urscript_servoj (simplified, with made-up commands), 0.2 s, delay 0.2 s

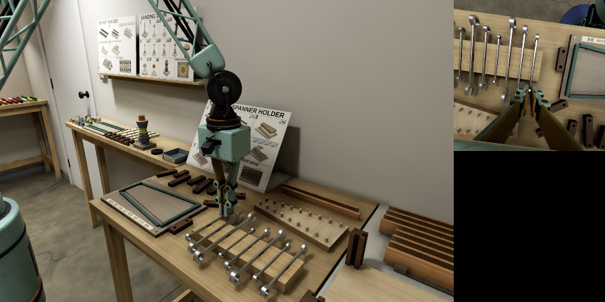R joints 42 33 115 -2 31 -41, 535 -463 52, 0 -3 -100, -1 100 -3, 5. Torso joints 86. Base. Camera 12 -930 481, 70 62 -34, 66 -75 -1
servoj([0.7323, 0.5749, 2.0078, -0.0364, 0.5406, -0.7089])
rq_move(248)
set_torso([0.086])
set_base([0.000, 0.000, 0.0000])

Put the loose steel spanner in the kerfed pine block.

servoj([0.7142, 0.5784, 1.9713, -0.0910, 0.6150, -0.6467])
rq_move(255)
set_base([0.000, 0.000, 0.0002])
